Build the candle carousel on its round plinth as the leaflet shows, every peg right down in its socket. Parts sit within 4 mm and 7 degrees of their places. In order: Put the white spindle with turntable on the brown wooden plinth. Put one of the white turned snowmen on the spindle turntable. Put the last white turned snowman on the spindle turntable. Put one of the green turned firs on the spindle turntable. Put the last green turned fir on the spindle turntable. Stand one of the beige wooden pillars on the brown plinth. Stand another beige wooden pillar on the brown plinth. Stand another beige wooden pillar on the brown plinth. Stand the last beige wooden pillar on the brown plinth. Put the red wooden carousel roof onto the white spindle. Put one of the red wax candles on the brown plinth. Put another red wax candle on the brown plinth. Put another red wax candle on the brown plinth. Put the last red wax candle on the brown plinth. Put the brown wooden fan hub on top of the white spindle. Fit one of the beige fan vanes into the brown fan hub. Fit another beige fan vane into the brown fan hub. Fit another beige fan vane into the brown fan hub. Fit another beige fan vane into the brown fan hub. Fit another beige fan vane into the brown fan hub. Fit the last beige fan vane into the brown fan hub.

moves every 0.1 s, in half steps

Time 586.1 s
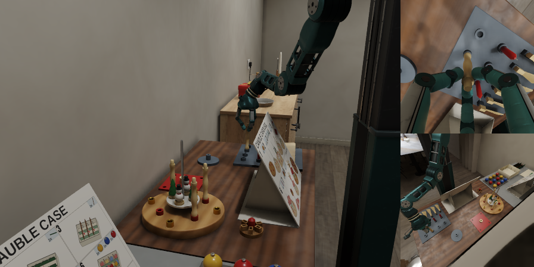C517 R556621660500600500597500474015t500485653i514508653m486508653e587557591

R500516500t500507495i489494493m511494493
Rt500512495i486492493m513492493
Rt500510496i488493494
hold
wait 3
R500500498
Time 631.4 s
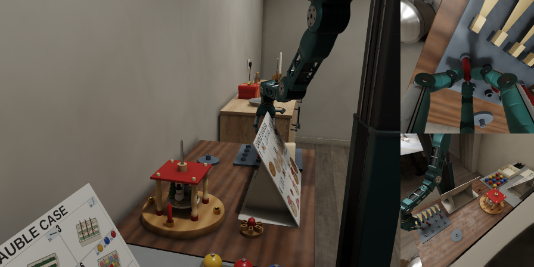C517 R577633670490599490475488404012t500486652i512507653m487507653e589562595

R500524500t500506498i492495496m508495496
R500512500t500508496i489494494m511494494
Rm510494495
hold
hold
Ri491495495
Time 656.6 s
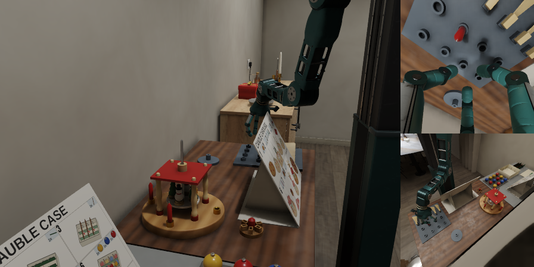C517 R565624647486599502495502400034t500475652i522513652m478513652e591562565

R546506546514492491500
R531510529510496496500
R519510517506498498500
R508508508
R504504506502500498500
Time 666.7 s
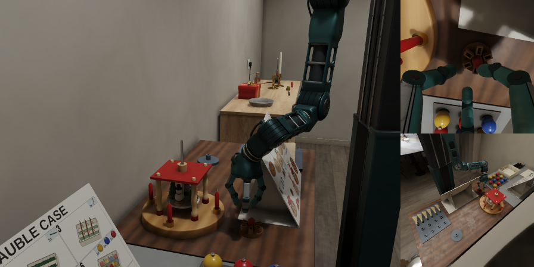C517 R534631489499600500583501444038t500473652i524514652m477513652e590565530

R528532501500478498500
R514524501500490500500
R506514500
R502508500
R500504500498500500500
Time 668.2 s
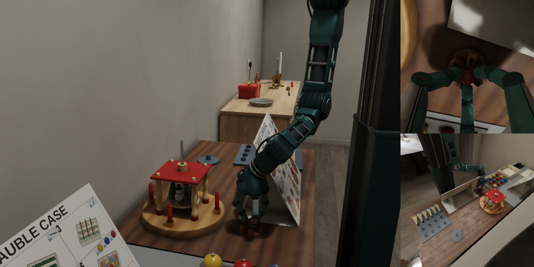C517 R538643489500600500588500453022t500482652i517510652m483510652e591565531

Rt500505500i496498500m504498500
Rt500499500i498499500m504498500
Rt500504498i495497498m504498498
Rt500508496i490494495m509495495
R500500500t500510495i488493493m511494493
R500486500t500508496i491495495m509495495
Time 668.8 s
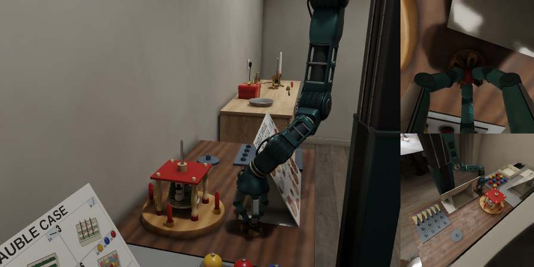C517 R538642489500600500588500453016t500485652i515509652m485509652e591565531

R498466498
R492442496502500498500i491494495
R482424493
R467410488500498496500t500508496i489494494m510494495
R455404486500498494500t500509496i488493494m511494494
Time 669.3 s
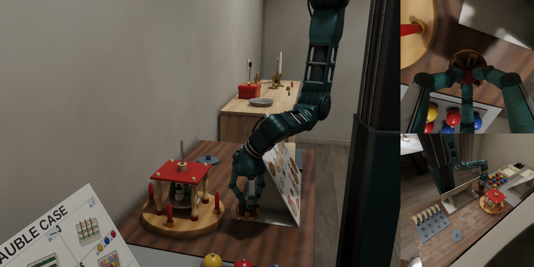C517 R534627488502600501589499454017t500485652i515509652m485509652e590565530

R443402489t500510495i487492493m512493493
R440404495500498498500
R438406503
R436406511498500500500
R435408519496502502500
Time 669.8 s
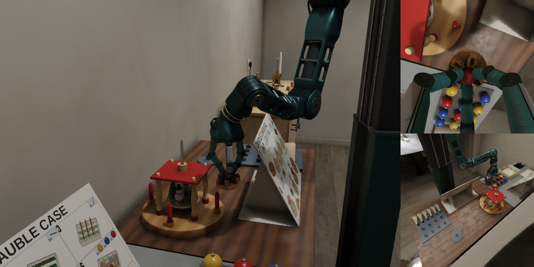C517 R517600487504600499589496455016t500485652i515509652m485508652e579562522

R435412527496502504500
R434416537498502504500
R434420545498504504500
R434424551500506504500
R435430557500506504500
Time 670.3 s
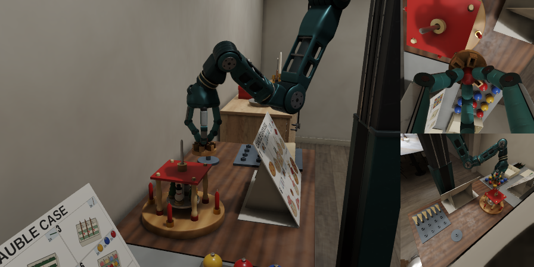C517 R502581497500600497588498452016t500485652i515509652m485508652e565556520

R435442561502506504500
R437456563504508502500
R447478555504508500500
R456496544504506498500
R473510527502504498500
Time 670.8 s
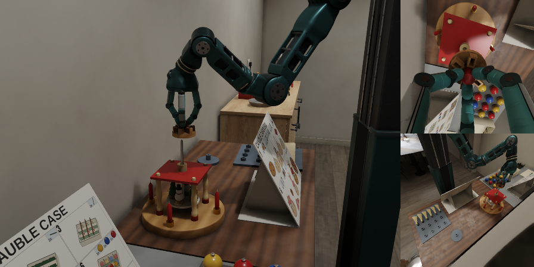C517 R487572511500600499585500447016t500485652i515509652m485508652e553550522

R487514513
R496514504
hold
R500504500
hold
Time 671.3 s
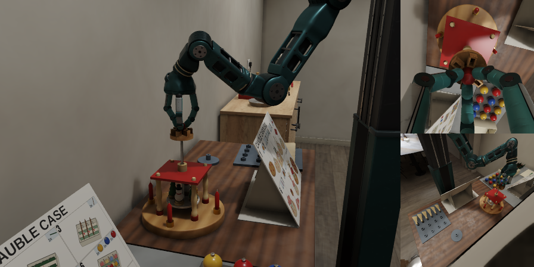C517 R485574513500600500584500446016t500485652i515509652m485508652e553550523

hold
hold
R502492500500502502500
R504486500
R502492500500500502500
R498504500500498500500
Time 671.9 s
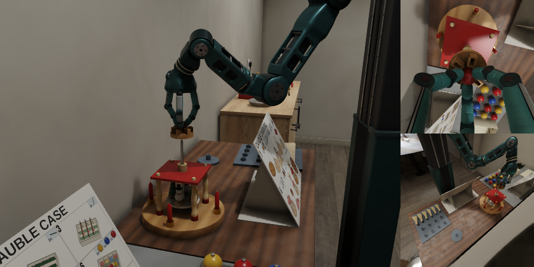C517 R485573513499600500584501446016t500485652i515509652m485508652e553550523

R498510500500500498500
hold
R500502500
hold
Ri487491493m512493494
hold
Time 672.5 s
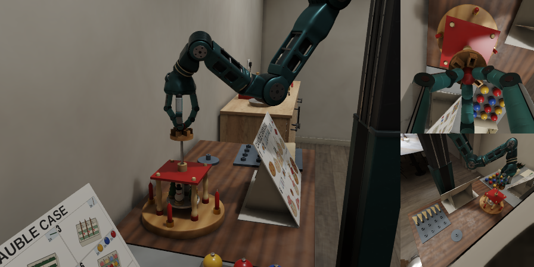C517 R485574513500600500584500446016t500485652i515509652m485508652e553551523

Ri487491492
R498504502502498498500
R498508502504498498500
R498510502t500509496i487491493
R500514500i487491493
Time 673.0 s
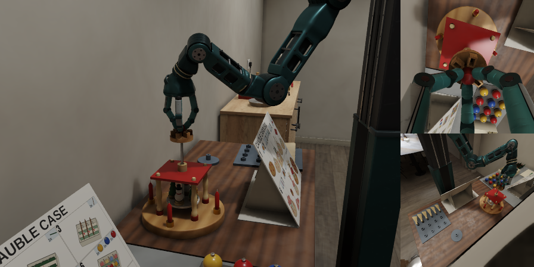C517 R485576513501600501584500446016t500485652i515509652m485508652e553550523

R500520500i487491493
R500522500i487491493
R500520500i487491493
R500518500i487491493
Ri487491493
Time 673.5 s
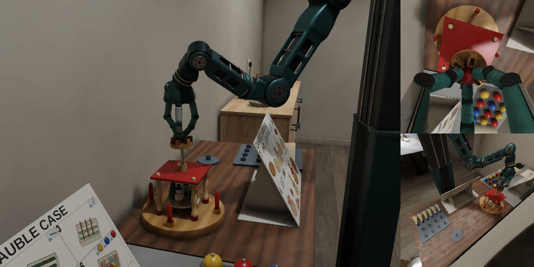C517 R485581513501600501584500446016t500485652i515509652m485508652e555552524

Ri487491493
Ri487491493
R500502500i487491493
Rt500507497i490493495m509495496
Rt500502499i497498499m503498499
Rt500499500i501500500m499500500
Rt500499500i501501500m499501500
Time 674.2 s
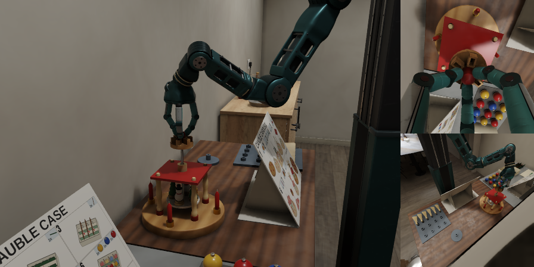C517 R485581513501600501584500446019t500483652i516509652m484509652e555552524

Rt500498500i501501500m498501500
Rt500498500i502501500m498501500
Rt500493500i505503500m495503500
Rt500493500
hold
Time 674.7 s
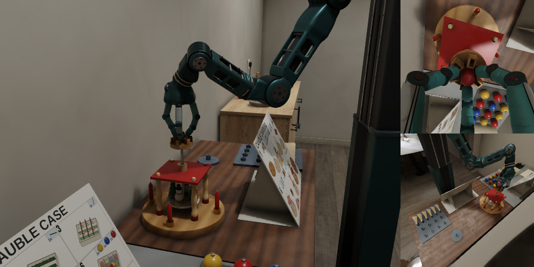C517 R485581513501600501584500446031t500476652i521512652m479512652e555552524

hold
Rt500499500
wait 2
R500498500
R500494500
R500480500
R500466504
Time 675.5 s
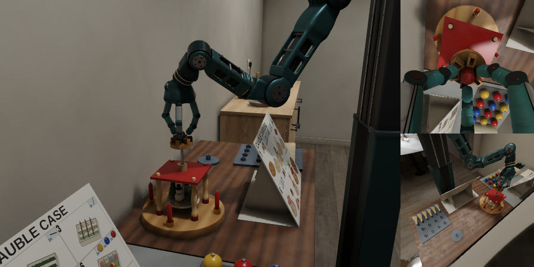C517 R485580513501600501584500446033t500475652i522513653m479512652e554552524

R499452520500504500500
R498446544500508498500
R502462576500514496500
R507486604500520494500
R514508617500524492500
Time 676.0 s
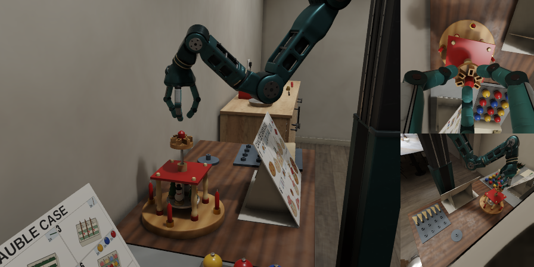C517 R485570524502600501580499440033t500475652i522513653m479512652e550550529

R518518617500524494500
R521526613498522494500
R527530611498522494500
R533532609498524496500
R537536606498524496500
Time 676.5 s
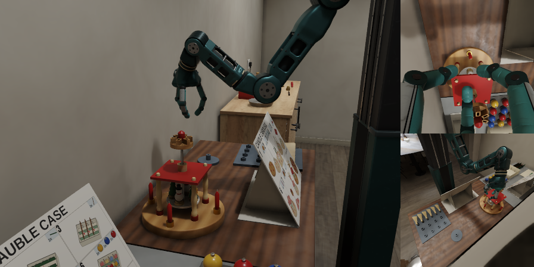C517 R490576554508600498566493425033t500475652i522513653m479512652e554553542

R543536604496524498500
R549538602496524498500
R555540599496526498500
R559542595494526500500
R564544591494526502500
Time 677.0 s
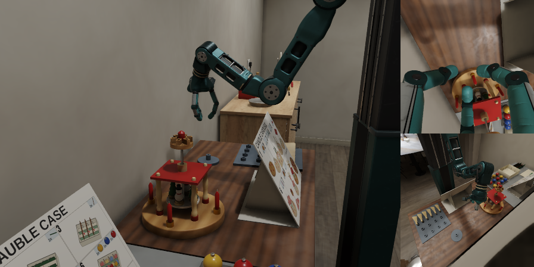C517 R504587583508599490545487412033t500475652i522513653m479512652e563557553

R568544585494526502500
R574546581494526502500
R578548576494528504500
R583548570494528508500
R587550564494530510500
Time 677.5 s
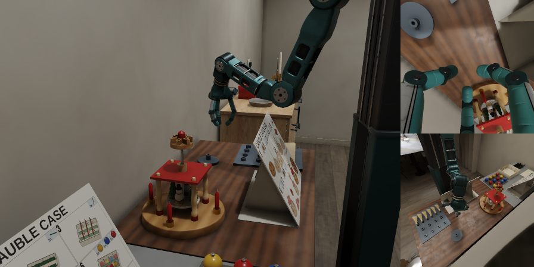C517 R521598602502599483526483405033t500475652i522513653m479512652e576561558

R593550558495532512500
R595552552493534514500
R598554543495536516500
R600556537495538518500
R603558527497542522500
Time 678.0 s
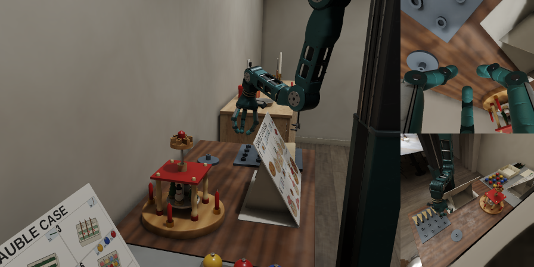C517 R547613616481596479496477403033t500475652i522513653m479512652e590564555

R605558519499546526500
R602556507501550530500
R598554501504554532500
R588552494506556532500
R574548488507552528500
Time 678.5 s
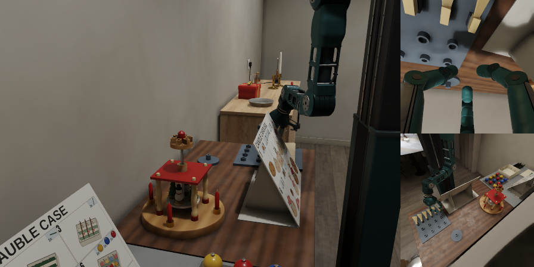C517 R572627619449586495460471413033t500475652i522513653m479512652e598566541

R557540485509544522500
R541534486507536518500
R526530491505526512500
R514524495502514506500
R506516498502506502500
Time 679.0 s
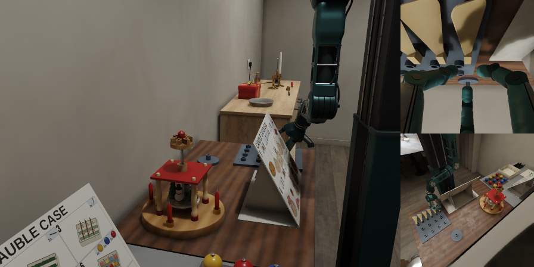C517 R581635617438577515442468426033t500475652i522513653m479512652e597565533

R504508498
hold
hold
hold
R500512500t500504500i496498500m503498500
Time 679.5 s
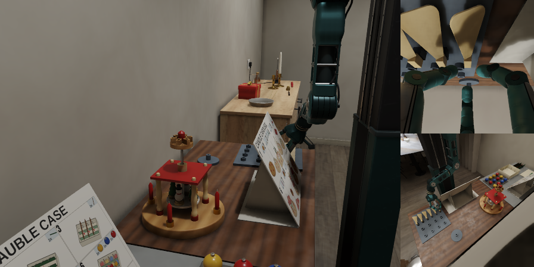C517 R582636617438577516441468426033t500475652i522513653m479512652e597565533

R500524500t500504499i494497498m505497498
R500528500500502500500t500501500i498499500m501499500
R500524500t500502499i497498499m503498499
R500514500t500508497i490494496m509495496
Rt500501500i499499500m501500500
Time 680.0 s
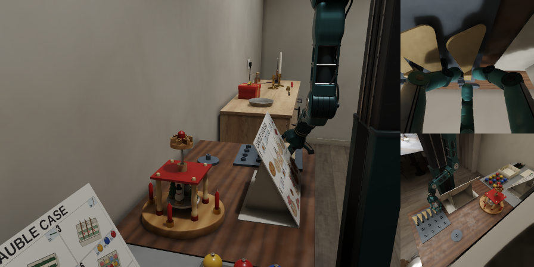C517 R582642617438577517440468426021t500480651i516509651m484509651e598565534

Rt500505499i493496497m506496498
Rt500497502i506503503m495503503
Rt500504502i497498501m502499501
Ri496497501m500500502
Ri497498500
Rt500503500i499499501
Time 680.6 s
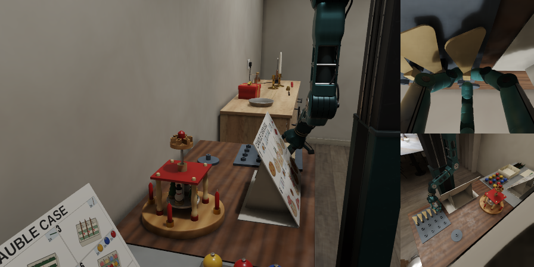C517 R582642617438577517440468426014t500484653i512507652m486508652e598565534

Rt500504499
Rt500506498
Rt500506497i497499499
Ri496498498
Rt500504497i495497497
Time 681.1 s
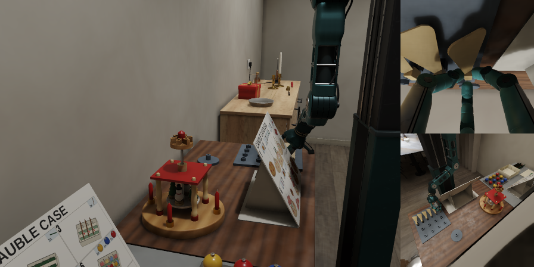C517 R582642617438577517440468426013t500487652i514508654m487508652e598565534

Rt500502497i494497496
hold
hold
hold
R500484500
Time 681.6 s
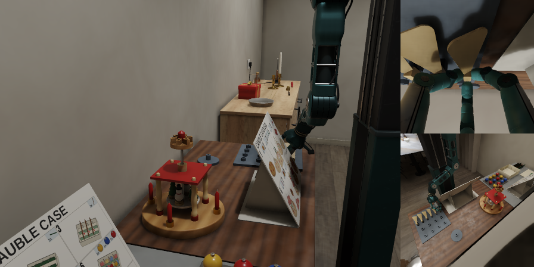C517 R582642617438577517440468426013t500486651i512507652m487508652e598565534

R498466502
R490446506502496500500
R481434513506490500500
R461424524510484500500
R441420531512478499500
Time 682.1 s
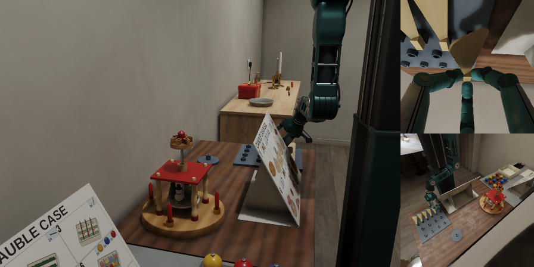C517 R579630619438577516443470423013t500486651i512507652m487508652e598565532

R425420530514474499500
R417424522514470501500
R412428512512470501500
R408430502512470503500
R405434491512470503500
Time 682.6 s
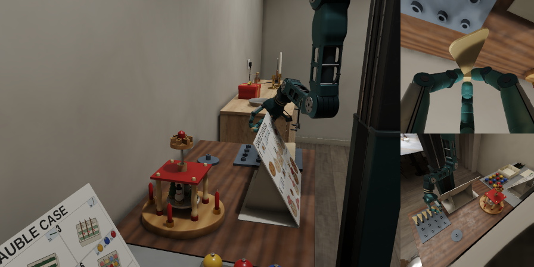C517 R556608624435575509466482408013t500486651i512507652m487508652e599566537

R405438483510470504500
R405442473508470504500
R406444466506468504500
R408448456506468504500
R410452450504470504500
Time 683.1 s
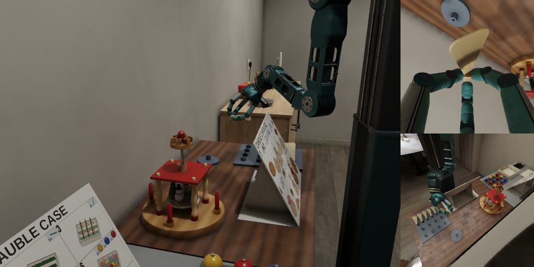C517 R532593616433574496493489401013t500486651i512507652m487508652e597566543

R413456440502470504500
R417458434502470502500
R420462428500470502500
R424464422500470500500
R430468417498470500500
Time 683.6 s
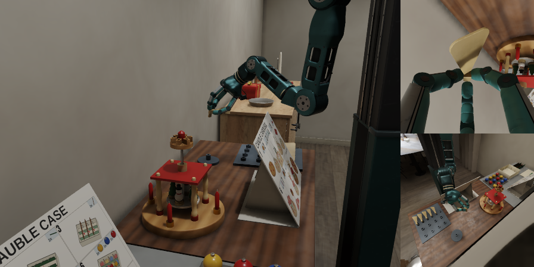C517 R512584600434573482517490402013t500486651i512507652m487508652e592565547

R434472411498470498500
R439474407496470498500
R443478403496472496500
R449480400494472494500
R455484398494472492500
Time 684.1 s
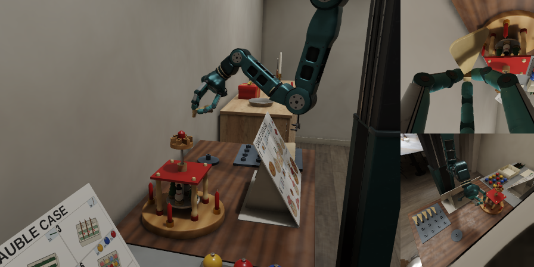C517 R495576572445575463543487411013t500486651i512507652m487508652e584564549

R461486394496472492500
R467488391496472490500
R473490389493472488500
R479492389493474486500
R485496393495476484500
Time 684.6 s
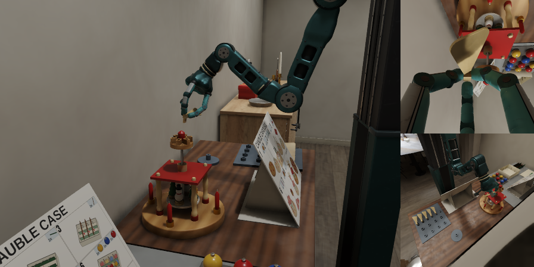C517 R488574544463577448561478424013t500486651i512507652m487508652e573562547

R489498398497478484500
R494500412497480486500
R497502430497484488500
R500504452498490490500
R501504472498494494500
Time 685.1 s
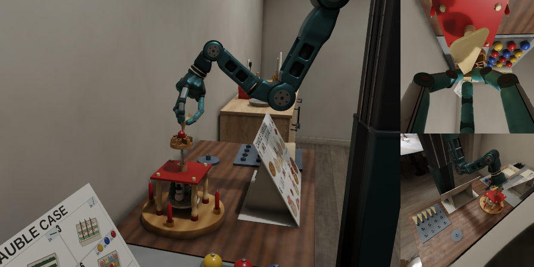C517 R487574523481580442569469435013t500486651i512507652m487508652e565559542

R501502486
R500500494500498498500
hold
hold
hold
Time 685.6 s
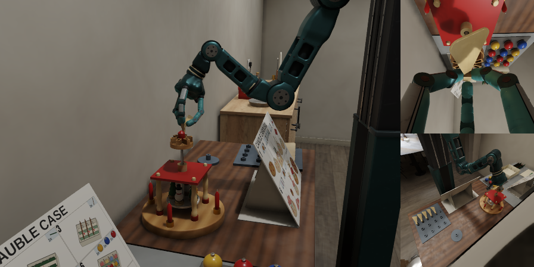C517 R487574521484580442570468436013t500486651i512507652m487508652e564558541

hold
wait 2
R500506500498496500500
R500510500498494500500
R502514500498494498500
R502514500
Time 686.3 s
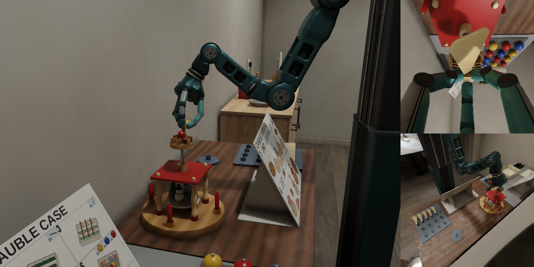C517 R487577521486579440572466439013t500486651i512507652m487508652e565559542

hold
R500502500
hold
hold
R500506500
R500512500
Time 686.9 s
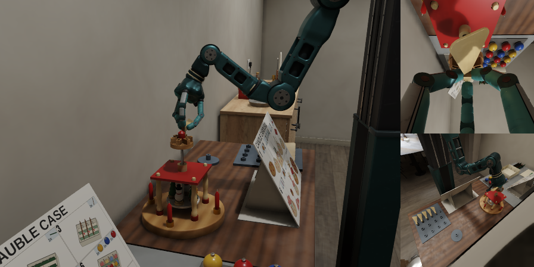C517 R487578521486579440572466439013t500486651i512507652m487508652e565559542

R500516500
R500514500
R500510500
hold
hold
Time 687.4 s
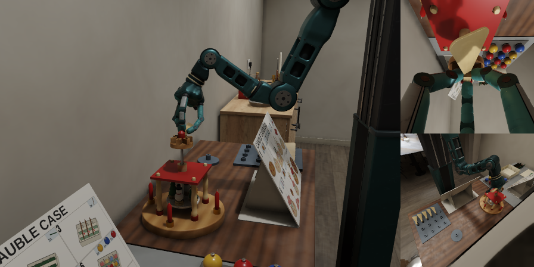C517 R487580521486579440572466439013t500486651i512507652m487508652e566559542

hold
Rt500500501i500500501
Rt500499500i499500500
Ri501500500m499501500
Rt500499499i501501499m498501500
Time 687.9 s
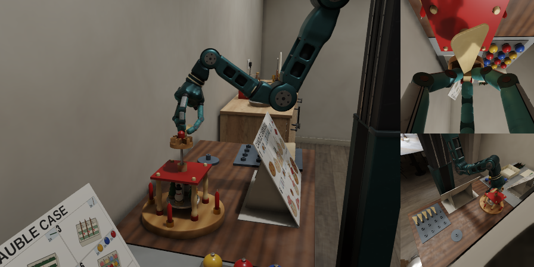C517 R487580521486579440572466439014t500484651i513508653m486508652e566559542

R500498500t500498499i502501499m497502500
R500494500t500498500i502501500
R500480500t500498500i502501500m498501500
R500466504500502500500t500498501i503502500m498501500
R501450522500506502500t500498501
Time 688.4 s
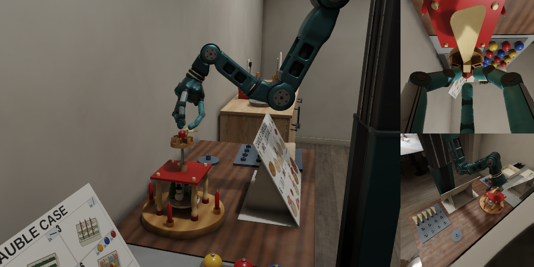C517 R487576521486579440571466438021t500481651i516510652m483510652e565559542

R506444546500514502500t500498501
R514450573498522500500
R523466595496530498500
R531482607494536498500
R539494608494538496500
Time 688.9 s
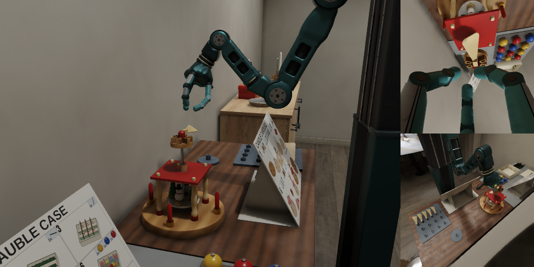C517 R492566543471577443554464424024t500480652i518510652m482510652e565559548

R545504606492540494500
R549508602490544494500
R555516597488548495500
R559518595486552495500
R563522593484554493500
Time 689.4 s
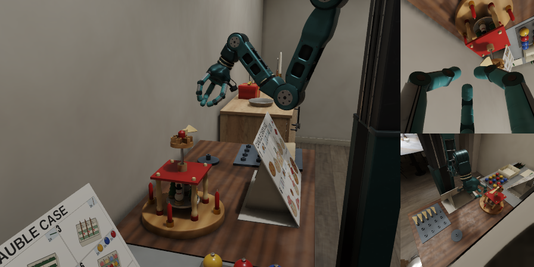C517 R504569567454573450521454414024t500480652i518510652m482510652e576562554

R564524589482556493500
R564526583478558495500
R564528579476558495500
R564530573476560497500
R561530569478560497500
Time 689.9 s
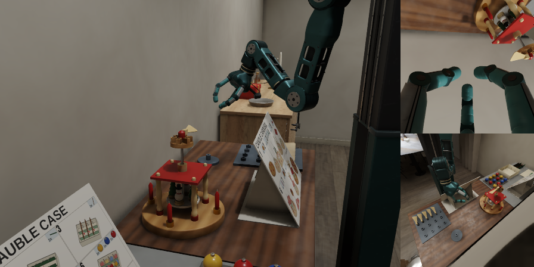C517 R520575589434567465476437426024t500480652i518510652m482510652e587564554

R559530565476558497500
R559530565476558499500
R559532563474558499500
R559534561474558499500
R561536559474558499500
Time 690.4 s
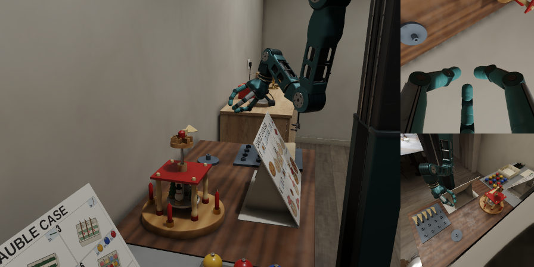C517 R535583607422562488446424463024t500480652i518510652m482510652e593564553

R561538557474560499500
R563540557474560501500
R565542555474558501500
R567544553474558499500
R569548553472558499500
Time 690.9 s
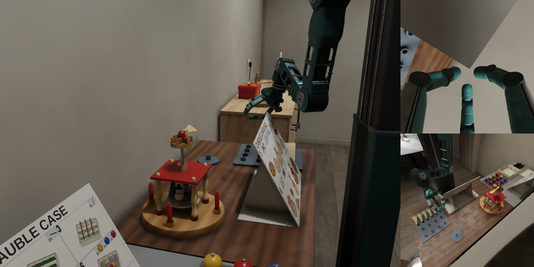C517 R553595624423562518441421519024t500480652i518510652m482510652e596565554

R570552549470556499500
R572556545470556499500
R574562540468556498500
R574568534466554498500
R573574527462552498500
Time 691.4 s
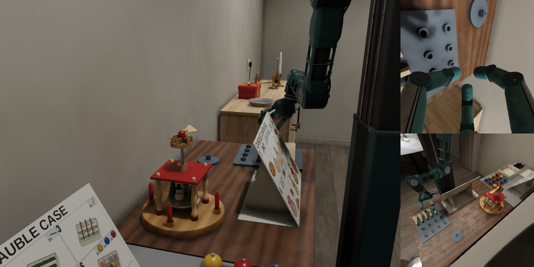C517 R572611635437570533462434565024t500480652i518510652m482510652e599563560

R569580515460548498500
R558582499458538498500
R545582484458528498500
R529570473462518498500
R512554465468508500500
